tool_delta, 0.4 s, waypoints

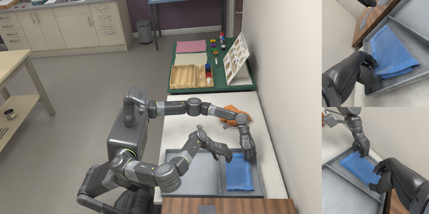R 180 1152 985, 9 100 0, 100 -9 1, 36, tips 15 21 125, 20 73 125, 4 73 126, -12 73 121, -27 75 110. L 336 1270 1084, 10 99 -10, 3 10 99, 31, tips 15 -24 124, 21 -70 125, 4 -69 125, -13 -67 122, -28 -70 109. Base. Camera 1305, -8 61 79, 99 13 0

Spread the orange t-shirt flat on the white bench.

R500500500500500500499t500500500m500500499r500499501l500500500 L500522429495502477502t500501501i500500500m500498501r500496500l500497500 B500500500
